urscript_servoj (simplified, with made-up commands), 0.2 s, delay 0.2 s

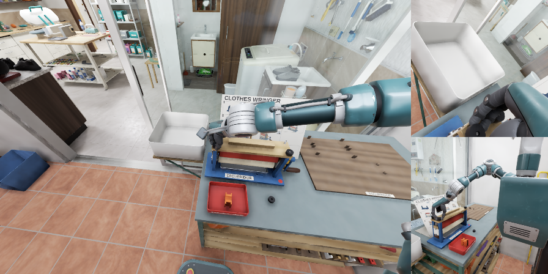R joints 117 30 -122 117 64 -45 72, 502 24 199, 0 1 -100, 87 49 1, 17, tips 17 31 125, 24 63 125, 6 64 125, -10 42 56, -22 42 51. Torso joints 780. Base. Camera 132 10 622, 69 10 -72, 14 -99 0
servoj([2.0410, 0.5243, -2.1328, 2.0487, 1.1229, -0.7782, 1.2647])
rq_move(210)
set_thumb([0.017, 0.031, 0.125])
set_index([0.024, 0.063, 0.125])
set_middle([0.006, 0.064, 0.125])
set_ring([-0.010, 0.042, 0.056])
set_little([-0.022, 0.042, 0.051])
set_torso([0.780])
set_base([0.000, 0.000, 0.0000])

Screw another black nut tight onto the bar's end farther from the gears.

servoj([1.9691, 0.2939, -2.0108, 1.9650, 1.2080, -1.4202, 2.0896])
rq_move(250)
set_thumb([0.016, 0.045, 0.121])
set_index([0.023, 0.056, 0.123])
set_middle([0.006, 0.056, 0.122])
set_ring([-0.010, 0.043, 0.056])
set_base([0.000, 0.000, -0.0001])
